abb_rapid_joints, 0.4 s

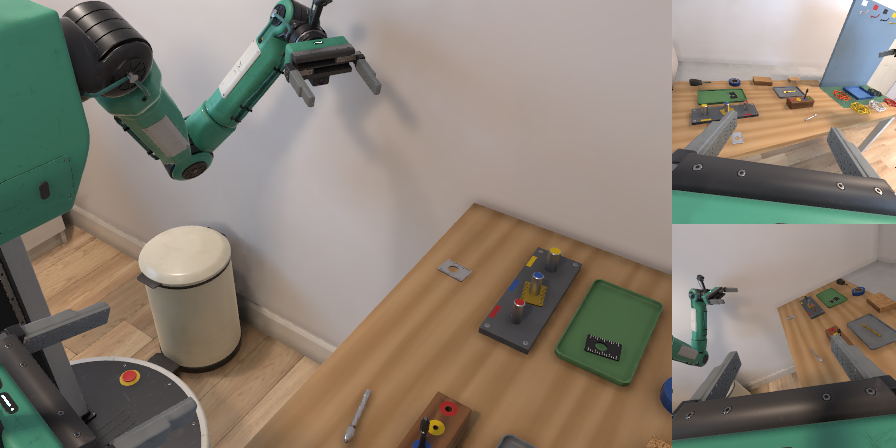R joints 49 30 -26 103 -73 74 -24, 579 -69 326, -1 96 -27, 97 -5 -22, 110. L joints -23 27 77 131 -73 82 -31, 317 516 273, 88 -41 -24, -41 -91 3, 110. Torso joints 555. Camera 930 -228 734, -51 61 -61, 77 64 0
T_ROB_R: MoveAbsJ [49.1,29.8,-25.8,103.4,-73.4,73.6,-24.2], vmax, fine, tool0;
T_ROB_R: g_MoveTo 110.0;
T_ROB_L: MoveAbsJ [-23.4,27.3,76.5,130.9,-73.3,81.9,-31.2], vmax, fine, tool0;
T_ROB_L: g_MoveTo 110.0;
Set_torso [555.3];

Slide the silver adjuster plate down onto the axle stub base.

T_ROB_L: MoveAbsJ [-23.4,34.1,61.7,129.6,-92.7,74.7,-22.4], vmax, fine, tool0;
T_ROB_L: g_MoveTo 103.0;
